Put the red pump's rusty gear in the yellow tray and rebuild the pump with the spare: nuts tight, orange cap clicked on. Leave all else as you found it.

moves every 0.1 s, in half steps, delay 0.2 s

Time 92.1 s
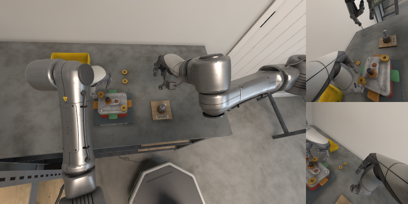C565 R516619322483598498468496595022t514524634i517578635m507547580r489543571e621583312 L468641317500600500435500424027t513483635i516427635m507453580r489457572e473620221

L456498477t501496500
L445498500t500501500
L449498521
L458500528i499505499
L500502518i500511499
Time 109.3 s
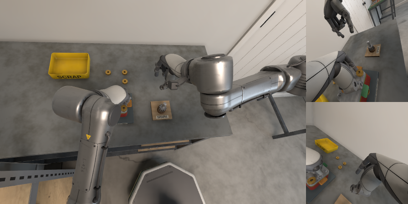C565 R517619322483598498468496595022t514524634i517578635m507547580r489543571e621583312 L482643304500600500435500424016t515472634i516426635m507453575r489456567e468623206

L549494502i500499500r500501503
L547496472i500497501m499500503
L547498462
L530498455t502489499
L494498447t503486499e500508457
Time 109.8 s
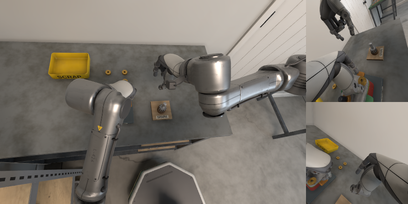C565 R516619322483598498468496595022t514524634i517578635m507547580r489543571e621583312 L491642305500600500435500424027t513483635i517427635m507453578r489457570e472624207

L463500461t501491499e485500465
L455498494t500499500i499500500m500500501r500500501e479492497
L456498522t500502500
L454498535i499501500
L472500541i499508498
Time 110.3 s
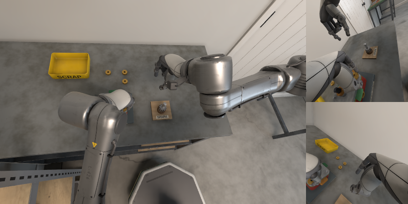C565 R517619322483598498468496595022t514524634i517578635m507547580r489543571e622583312 L487642299501600501435501424016t515470634i517422636m506453579r489457570e471625201

L512498550i500508498
L544496538i500502499m500499501
L549496502
L546496473i500499501
L547498462
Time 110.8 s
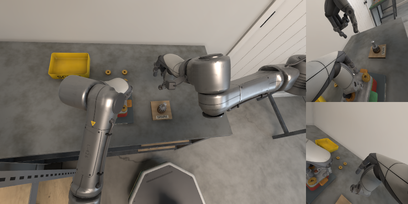C565 R517619322483598498468496595022t514524634i517578635m507547580r489543571e621583312 L487642309500600500435500424019t514475634i516427635m507453580r489457571e470623210

L532498454t502489499e521516469
L494498444t502485499
L465500459
L454500495t500499500
L456500525t500502501
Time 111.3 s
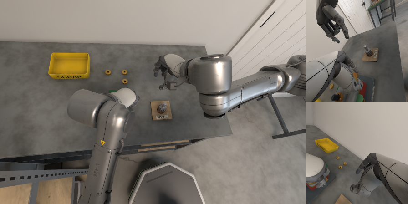C565 R517619322483598498468496595022t514524634i517578635m507547580r489543571e621583312 L489642298500600501435500424015t515470634i516426636m507453580r489457571e471625200

L454498535
L473498539t500502500i500508498
L514498549i500508499
L544496538i500502500
L551496504e530510513
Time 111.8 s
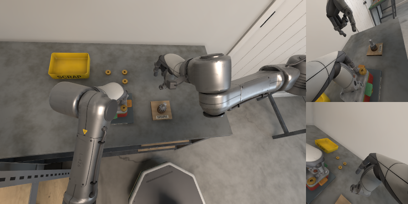C565 R517619322483598498468496595022t514524634i517578635m507547580r489543571e621583312 L483642307501600500435500424017t515472634i517427635m507453580r489457571e468622209

L546496473i500499500
L548498461
L532498454t502489499
L494498444t503485499
L462500459
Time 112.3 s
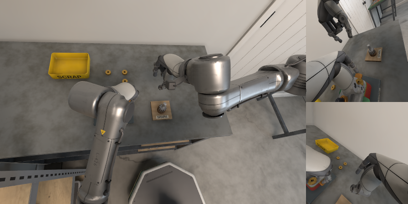C565 R517619322483598498468496595022t514524634i517578635m507547580r489543571e621583312 L492642303500600501435500424022t514477635i517426635m507453580r489457571e473625206

L452500494t500499500
L456500525t500502500
L454498535
L474500541i499509499
L514498549t500501500i500509499e513494555
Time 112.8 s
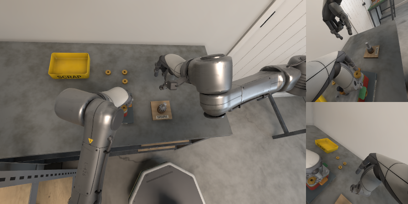C565 R517619322483598498468496595022t514524634i517578635m507547580r489543571e621583312 L483642302500600500435500424019t515472634i516420636m507453580r489457571e467623204

L543496537i500503499e529502546
L551496504i500499500
L547496475
L547498462
L530498452t502489499
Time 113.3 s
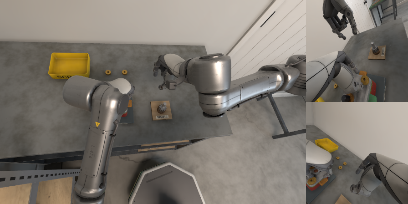C565 R517619322483598498468497595022t514524634i517578635m507547580r489543571e621583312 L489642307500600500435500424027t513482635i517426635m507453580r489457571e471624209

L494498444t503485499
L463500458
L455500494t500499500
L457498524
L454498535t500503500
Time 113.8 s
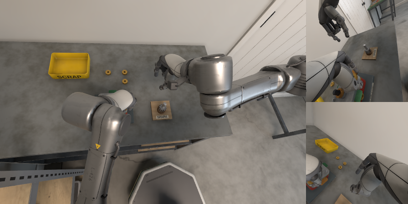C565 R517619322483598498468496595022t514524634i517578635m507547580r489543571e622583312 L487642298500600501435501424015t515470634i517425636m507453580r489457571e470625201

L474500528i499508499
L519502510i500509499e517504517
L544500499i500503499
L533498495
Li500499500
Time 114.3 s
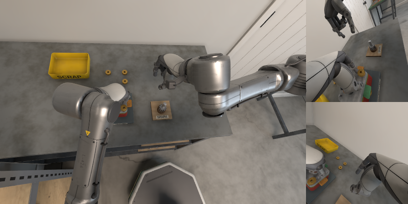C565 R517619322483598498468496595022t514524634i517578635m507547580r489543571e621583312 L485642303500600500435500424016t515472634i517427635m507453580r489457571e470624205

L503498500
hold
hold
hold
L512496477
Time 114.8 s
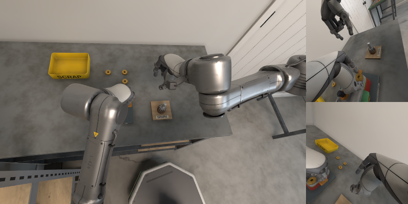C565 R517619322483598498468496595022t514524634i517578635m507547580r489543571e621583312 L487642303500600500435500424017t515473634i517426635m507453580r489457571e470624206

L517494461
L495496473
L466496500
L453500522
L456500535
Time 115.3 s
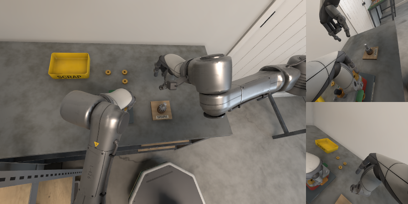C565 R517618322483598498468496595022t514524634i517578635m507547580r489543571e621583312 L487641299500600501435501424019t515473634i517422636m507453580r489457571e469624202

L491500548i499510499
L531498550i500506499e522496555
L550496520i500502500
L549496486i500499500
L544498465i500499500
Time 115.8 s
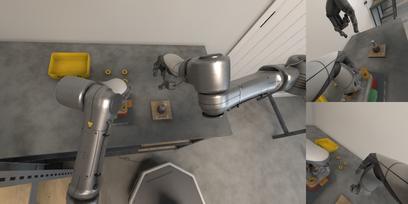C565 R517619322483598498468496595022t514524634i517578635m507547580r489543571e621583312 L486642309500600500435500424018t515474634i516427635m507453580r489457571e470622211

L544498459t501492499
L513498451t503486499
L475498450t502487499
L454500474t501496499
L455498510t500501500e481490514
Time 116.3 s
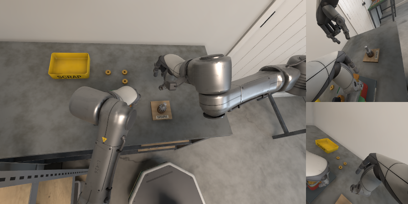C565 R517619322483598498468496595022t514524634i517578635m507547580r489543571e621583312 L491641300500600501435500424017t515472634i517426635m507453580r489457571e472625204

L458498531
L459500538
L490500546t500502500i499510499
L529496549
L550496520i500501500
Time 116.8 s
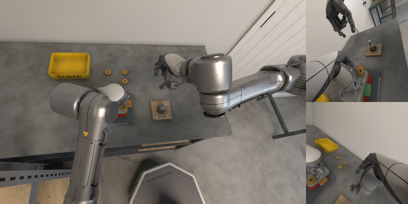C565 R517619322483598498468496595022t514524634i517578635m507547580r489543571e621583312 L482642306500600500435500424016t515472634i516426635m507453580r489457571e467622207

L549496486
L545498466
L544498459t501493500
L513498451t502486499e513512463
L477498449t502486499
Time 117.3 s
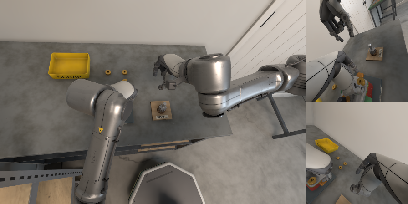C565 R516619322483599498468496595022t514524634i517578635m507547580r489543571e621583312 L492641304500600500435500424026t513481635i517427635m507453580r489457571e472624207

L456500474t501496499
L454500508t500501500
L458498531
L456500538
L484500540t500501500i499510498
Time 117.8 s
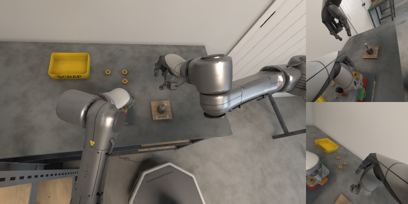C565 R517619322483598498468496595022t514524634i517578635m507547580r489543571e622583312 L484641301500600500435501424019t515471634i517418636m507453580r489457571e468623203

L522496537t500501500
L548496519i500501500
L558496497
L554498477e531516489
L548498464e528518481
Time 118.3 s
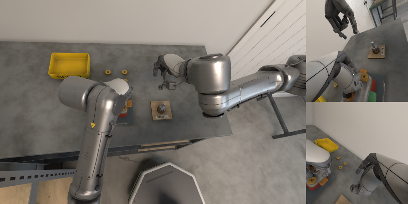C565 R517619322483598498468496595022t514524634i517578635m507547580r489543571e621583312 L487641308500600500435500424022t514478635i516426635m507453580r489457571e470623209

L517498456t503486499
L483498456t503485499
L456498477t501495499
L446498502t500501500
L449500521
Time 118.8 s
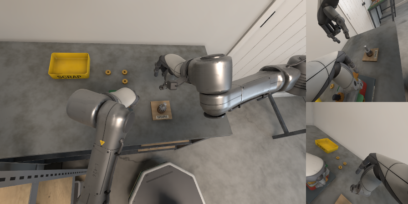C565 R517619322483598498468496595022t514524634i517578635m507547580r489543571e621583312 L489641299500600501435500424014t515469634i517426635m507453580r489457571e470625202

L455500531
L489500539i500510499
L524498540
L548496522i500501500e529506530
L556496497
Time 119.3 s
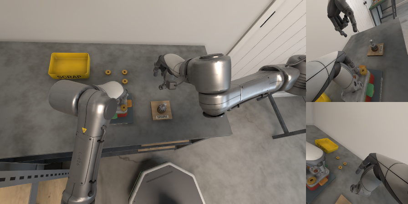C565 R517619322483599498468496595022t514524634i517578635m507547580r489543571e621583312 L483641307501600500435500424016t515472634i517427635m507453580r489457571e467622209

L553496475
L547498462
L519498455t502486499
L484498458t502485499
L456500477t501495499
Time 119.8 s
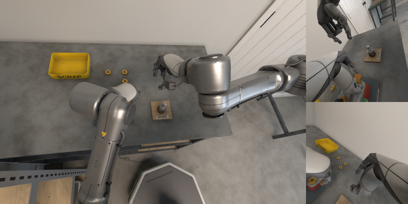C565 R517619322483598498468496595022t514524634i517578635m507547580r489543571e621583312 L493641303500600500435500424023t514478635i517427636m507453580r489457571e472625207

L446500502t500501500
L449500521
L458500528e485486529
L497502518i500510498e507498523
L538500504i500507499
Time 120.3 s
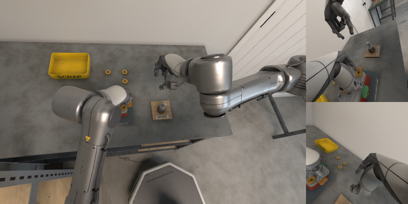C565 R517619322483598498468496595022t514524634i517578635m507547580r489543571e621583312 L482641303500600500435500424018t515472634i516422636m507453580r489457571e467622205

L543498497i499501500
hold
hold
Li500499500
hold
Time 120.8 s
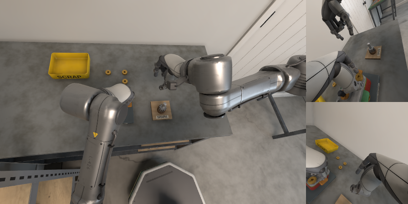C565 R517619322483598498468496595022t514524634i517578635m507547580r489543571e621583312 L487641303500600500435500424016t515472634i516427636m507453580r489457571e470624206

L502498499
hold
hold
L513496478
L517494461
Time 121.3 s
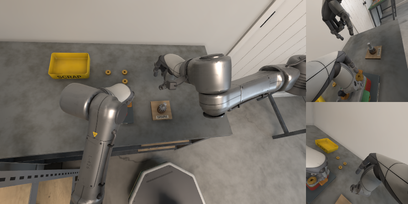C565 R517619322483598498468496595022t514524634i517578635m507547580r489543571e621583312 L487642303500600500435500424017t515472634i516426635m507453580r489457571e470624206

L496496471
L466498498
L453500522
L455500534i499505499
L486500542i500511499
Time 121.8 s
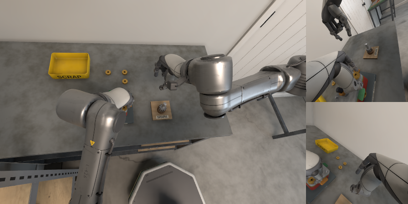C565 R518618322483598498468496595022t514524634i517578635m507547580r489543571e621583312 L484641301500600501435501424021t515472634i516417636m507453580r489457571e467623203

L521498540500498500500e518498545
L548496522i500501500
L557496495
L553496475
L545500466
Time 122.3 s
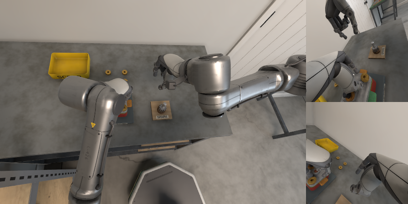C565 R517619322483598498468496595022t514524634i517578635m507547580r489543571e621583312 L487641308500600500436500423022t514478635i516427636m507453580r489457571e470623210

L506500476t503486499
L468502494t503486498
L462502502t502491499
hold
Lt501495499
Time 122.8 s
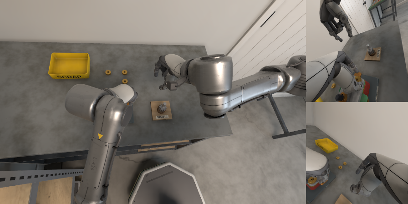C565 R517619322483598498468496595022t514524634i517578635m507547580r489543571e621583312 L488641303500600500436500423016t515472634i516427636m507453580r489457571e470624206

L502498499
Lt501497499
hold
Lt500498500
Lt500499500
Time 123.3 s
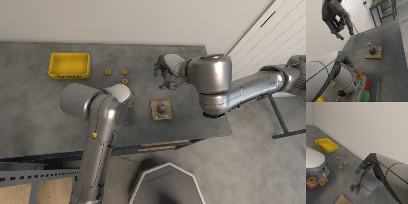C565 R517619322483598498468496595022t514524634i517578635m507547580r489543571e621583312 L487642303500600500436500423015t515470634i516427636m507453580r489457571e469624205

Lt500499500i500502500
Lt500501500i500505500
Li500505500
Lt500498500i500502500
Lt501490498i501507498m500500498r500499499
Lt502484497i502513496m500500496r500500497
L502496499t501490498i501508498
L503490497t501491498m500500497r500500497
L503486497t501491498m500500497r500500497
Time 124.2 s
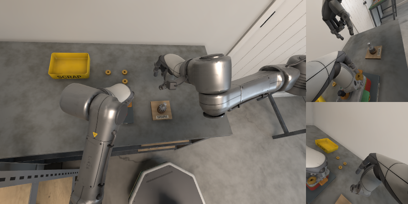C565 R517619322483598498468496595022t514524634i517578635m507547580r489543571e621583312 L487642303500600500436500423011t515469634i517432635m507452578r489457569e469624206

L503486500t501489497i501509497m500500497r500500497
Lt501487496i502511496m500500497r500500497
L503494497t501485496i502512496m500500497r500499497
Lt500490497i500506498m500500497r500499497
Lt500494499i500504499m500500497r500499498
